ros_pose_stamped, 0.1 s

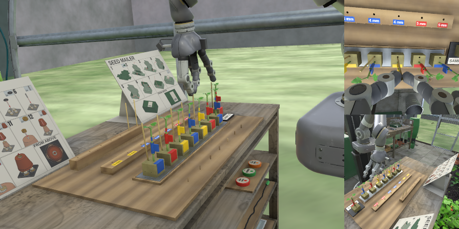R 592 -158 184, 1 -11 -99, 17 -98 11, 0, tips 0 -12 176, 30 105 171, 0 11 179, -30 106 170. Camera -17 679 381, 62 -74 -26, -78 -62 -8
pose: {position: {x: 0.5917, y: -0.1575, z: 0.1838}, orientation: {x: 0.995, y: 0.087, z: 0.002, w: 0.055}}
gripper: {position: 0.0000}
thumb: {thumb_x: 0.0000, thumb_y: -0.0122, thumb_z: 0.1762}
index: {index_x: 0.0303, index_y: 0.1054, index_z: 0.1710}
middle: {middle_x: 0.0000, middle_y: 0.0106, middle_z: 0.1787}
ring: {ring_x: -0.0303, ring_y: 0.1057, ring_z: 0.1703}

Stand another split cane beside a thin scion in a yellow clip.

pose: {position: {x: 0.5927, y: -0.1578, z: 0.1827}, orientation: {x: 0.995, y: 0.087, z: 0.002, w: 0.055}}
thumb: {thumb_x: 0.0000, thumb_y: -0.0072, thumb_z: 0.1743}
middle: {middle_x: 0.0000, middle_y: 0.0025, middle_z: 0.1758}
ring: {ring_x: -0.0303, ring_y: 0.1061, ring_z: 0.1702}
